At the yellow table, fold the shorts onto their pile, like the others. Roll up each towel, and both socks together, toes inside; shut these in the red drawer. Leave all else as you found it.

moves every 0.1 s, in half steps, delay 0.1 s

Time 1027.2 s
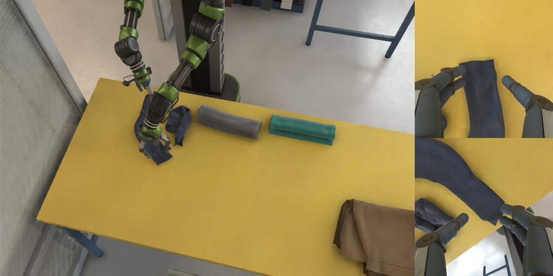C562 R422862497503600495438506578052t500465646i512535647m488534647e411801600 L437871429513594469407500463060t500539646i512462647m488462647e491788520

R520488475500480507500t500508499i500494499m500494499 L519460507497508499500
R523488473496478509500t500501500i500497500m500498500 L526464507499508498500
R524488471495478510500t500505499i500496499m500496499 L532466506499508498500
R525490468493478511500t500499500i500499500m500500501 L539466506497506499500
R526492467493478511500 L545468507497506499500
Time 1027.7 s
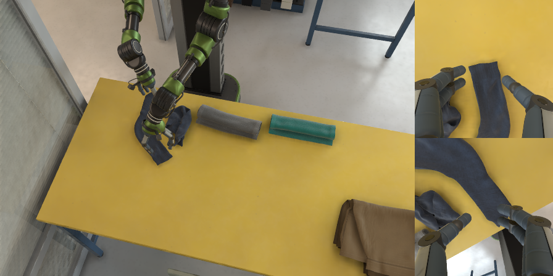C562 R426861492498600494427503569042t500471645i512530646m488530646e411801594 L441864430512594467405500467060t500539646i512462647m488462647e495791525

R530492465490478511500 L552468507497506499500
R530492465489478512500 L558470506497508499500
R530492462489478512500 L561474506497508499500
R530492462489480512500 L564476504499508498500
R531494464489482509500 L564478504500506500500
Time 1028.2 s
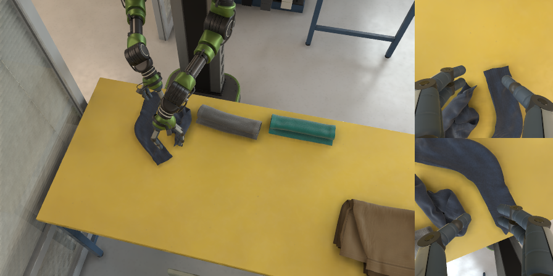C562 R432859484491599486417501556044t500470645i512530646m488531647e411802588 L452858431510593465404500472060t500539646i512462647m488462647e503795532

R530496465488484507500 L565480506500506500500
R528498466490484506500 L565484506499506498500
R527498464492484505500 L564488507499508498500
R528500466493486504500 L561490506499508498500
R528500466493486504500 L559494507500508500500
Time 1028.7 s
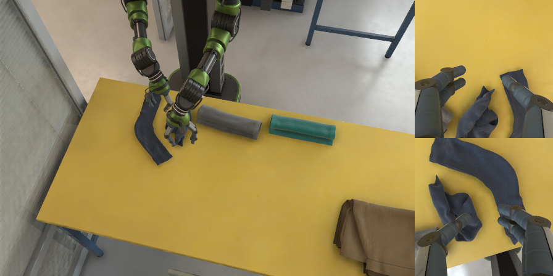C562 R439859475488597477411500545044t500470645i512530646m488531647e412801580 L467855433509593464402500478060t500539646i512462647m488462647e510798538

R528502466493488504500 L558496509500508500500
R528502466493488504500 L556498510500508500500
R526504467493488504500 L554498511500508500500
R526504467495488503500 L557498511500506500500
R528506466494488502500 L557498511500506500500
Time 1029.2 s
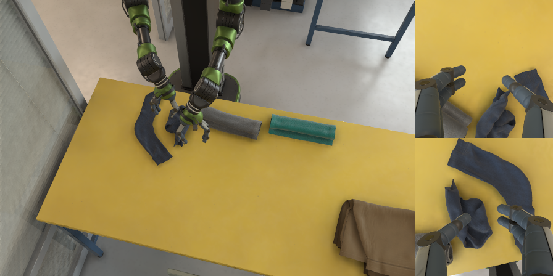C562 R444859468487595472407499538044t500470645i512530646m488531647e414801575 L477854434506593463401500483060t500539646i512462647m488462647e513799541

R528508466494488502500 L555500512499508498500
R528510466494488502500 L555498512499508498500
R528510466494490502500 L556498514500508500500
R528510466494490502500 L558498513500508500500
R528510466496490500500 L557498511500508500500
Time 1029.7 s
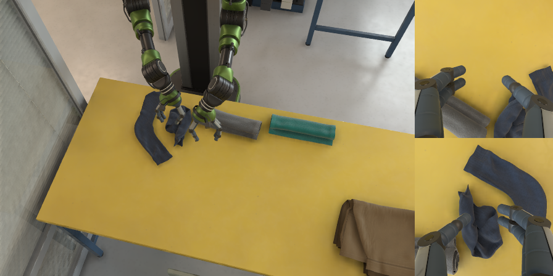C562 R450862460488594468405499530044t500470645i512530646m488531647e416800568 L489854437504593463401500489060t500539646i512462647m488462647e516800545

R527512468496492500500 L554498513500508500500
R526512470496492500500 L549500514500506500500
R522512474 L544500513500506500500
R518510477497494499500 L540498510500506500500
R516508480 L534498509
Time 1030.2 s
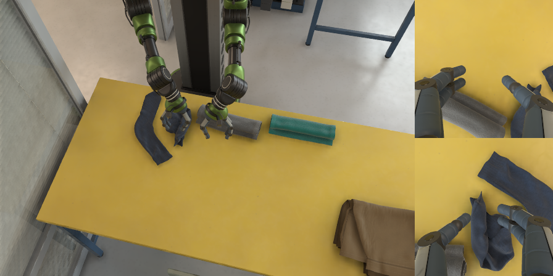C562 R455864454490593465403499525044t500470645i512530646m488531647e419797560 L500855439502593463400500494060t500539646i512462647m488462647e518801547

R514506484 L529498508500504500500
R511506488499498498500 L521498508
R508504490 L518498505
L510498505501502497500
hold
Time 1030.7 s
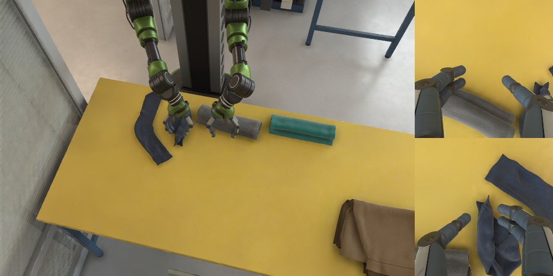C562 R458866450491593464403500523044t500470645i512530646m488531647e421796556 L505854440501593463400500496060t500539646i512462647m488462647e519801548

hold
L499498503500500500500
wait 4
R498498504 L497498502
hold
hold
